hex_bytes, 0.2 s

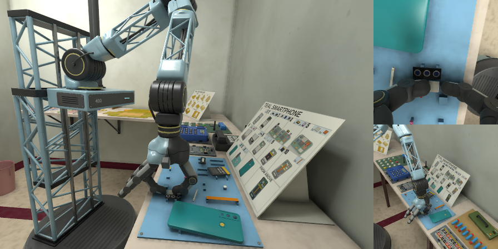R -33 310 449, 4 100 0, -100 4 4, 16, tips 0 -21 158, 30 125 157, 0 19 160, -30 124 157. Camera 314, 1 22 97, 100 -6 0

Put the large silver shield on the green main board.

80683A804778802801E53800800800800800800800800800800800800
